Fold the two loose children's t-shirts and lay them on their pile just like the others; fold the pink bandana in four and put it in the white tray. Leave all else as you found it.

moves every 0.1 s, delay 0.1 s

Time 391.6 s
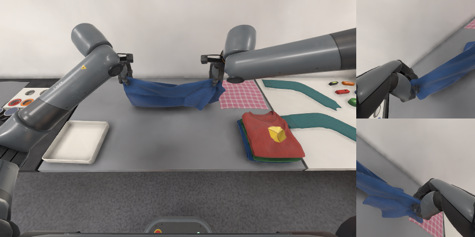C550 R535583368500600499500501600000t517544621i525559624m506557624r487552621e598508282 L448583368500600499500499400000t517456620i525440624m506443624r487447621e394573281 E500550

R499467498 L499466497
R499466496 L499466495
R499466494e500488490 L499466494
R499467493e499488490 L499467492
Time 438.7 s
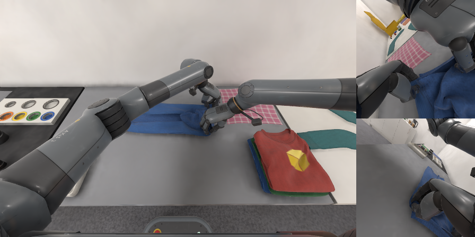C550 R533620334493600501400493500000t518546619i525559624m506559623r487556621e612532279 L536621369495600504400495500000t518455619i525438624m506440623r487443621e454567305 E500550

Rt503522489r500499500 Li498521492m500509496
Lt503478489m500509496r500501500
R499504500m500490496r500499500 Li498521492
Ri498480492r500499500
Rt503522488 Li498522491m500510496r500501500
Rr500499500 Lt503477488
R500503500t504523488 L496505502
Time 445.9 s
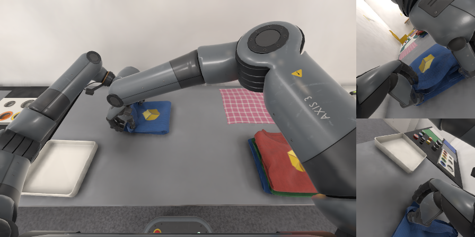C550 R446613334518598500402518500036t516521624i526573625m506573624r485573621e537528306 L449615369518598503402518500035t517479624i526427624m506427624r485427621e398574285 E500550

R496501500500500503500t500497500i500503500m500503500r500503500 L495499500501500503500t500504500i500497500m500497500r500497500
R493500500t501500500i500499500m500499500r500499500 L492499500t500500499i500501500m500501500r500501500
R489500499 L489500499500500501500t501500500
R486500499500500501500t500502500i500498500m500498500r500498500 L486500499t500498500i500502500m500502500r500502500
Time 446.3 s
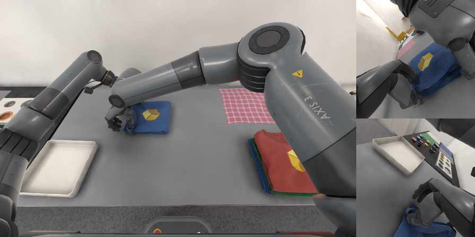C550 R443613334513599500401513501041t516518624i526576625m506576624r485576621e537528306 L446615369514599504401514500041t517482624i526424624m506424625r485424621e398573285 E500550

R484500500t500506500i500497500m500499500r501494500 L484500500500500501500t501491499i500503500r500505500
R483500500500500501500t500503500m500498500r500497500 L483500500t501483497i499508499m500504499
R483500500500500501500t500506499i500496499m500498500r501494500 L483500500500500501500t500499500i500502500m500502500r500501500
R483499500t501512497i499492498m500495499r500496500 L484500500500500501500t500498500i500503500m500503500r500504500
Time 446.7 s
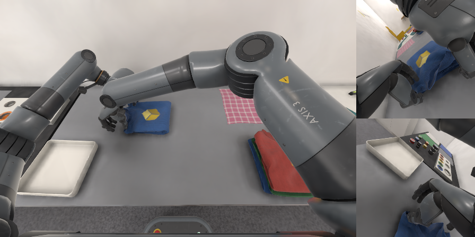C550 R437613334512599500401512501035t517522624i526573625m506574624r485571621e532532305 L440615369513599504401513500030t517474623i526428624m506426624r485429621e396573284 E500550

R485499500500500501500t500501500i500499500m500499500r500499500 L485500500t499507502i500498501r500499500
R487497499t500504500i500497500m500499500r500498500e488502496 L487497500500500501500m500501500
R489491500t499493502i500503501r500503500e489498496 L489490500r500498500
R490484500e492495496 L490484500
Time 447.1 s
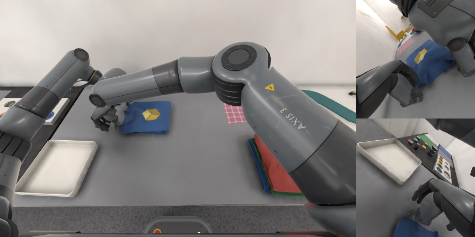C550 R430613333511599499401511500027t517527623i526569624m506571624r485569621e527534303 L433614369511599504401511500030t517476624i526429625m506429624r485429621e395571283 E500550

R491481500e495494496 L492481499
R493482499t500498500e496494497 L494481499
R496485500e498494498 L496486500
R498489500 L497490500
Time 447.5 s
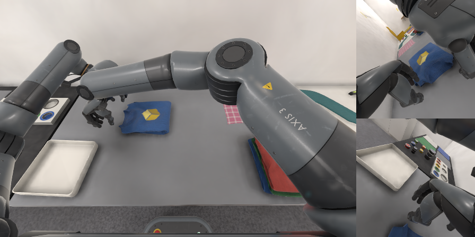C550 R426606334511599499401511500032t516523624i526570625m506571624r485571621e524532302 L429607369511599504401511500031t517477624i526429625m506429624r485428621e394568283 E500550

R499495501 L498495500
hold
R500500500
hold
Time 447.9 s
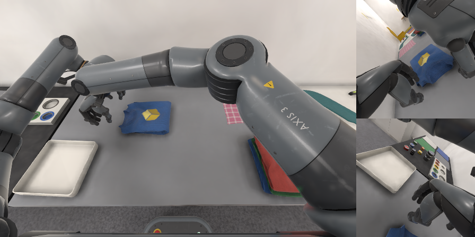C550 R425603334511599499401511500032t516522624i526570625m506571624r485571621e523531302 L428604369511599504401511500031t517477624i526429625m506429624r485428621e394567283 E500550

Rt500499500i500502500m500501500r500501500 Lt500501500
R502499501500500501500 L500499500
R504498503t500497500i500503500m500503500r500503500 L498498500i500499500m500499501
R507498504500500502500 L497497501
R510498504500500502500t500497500i500503500m500503500r500503500 L496496501499500500500t500502500i500499500m500498500r500499500
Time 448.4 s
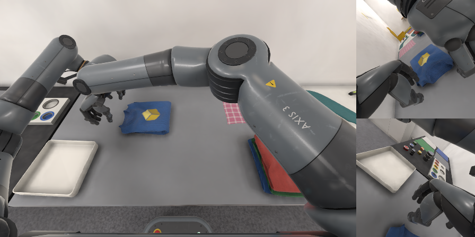C550 R426602334510599500401510501035t516521624i526572625m506572624r485572621e524531302 L428604369511599504401511500032t517478624i526429625m506429624r485428621e394567283 E500550

R513497507500500502500t500496500i500504500m500504500r500504500 L496496500i500499500
R514497508500500503500i500503500m500502500r500502500 L495496500i500498500r500498500
R514497507500500503500t500494500i500505500m500505500r500505500 L494496501m500499500
R515498507500500503500t500497500i500502500m500502500r500502500 L494495501t500502500m500499500r500498500
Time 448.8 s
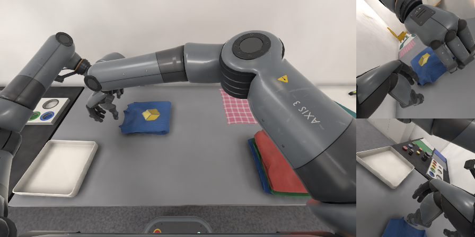C550 R431601337506600500400506501043t516517624i526576625m506577624r485577621e531530304 L426603369511599503401511500035t517479624i526427625m506427625r485427621e394566284 E500550

R516498507500500503500t500494500i501506500m500506500r499506500 L494495501499500501500m500499500
R516499508500500503500t501498500i500502500m500502500r500502500e519498503 L495495501i500499500m500498500r500498500
R516499507500499503500t501493500i501507500m500507500r499507500e516498503 L496496501r500499500
R517500507500499503500t500498500i500502500m500502500r500502500 L495496501t500502500i500498500m500498500r500499500
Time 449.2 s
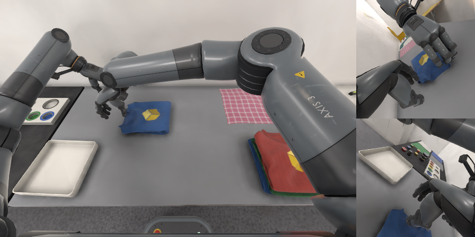C550 R437601340502600500400502501052t516513624i527581625m506581624r484581621e539530307 L423601370510599502401510500038t516481624i526426625m506426625r485426621e394564285 E500550

R516500507500500503500t500493500i501507500m500507500r499507500 L495496501r500499500
R517500506500500503500t500498500i500502500m500502500r500502500 L496496501499500500500i500498500m500499500r500498500
R517500507t500493500i501507500m500507500r499507500 L496495501m500499500
R517502507t500497500i500502500m500503500r500503500 L496496501t500502500i500498500m500498500
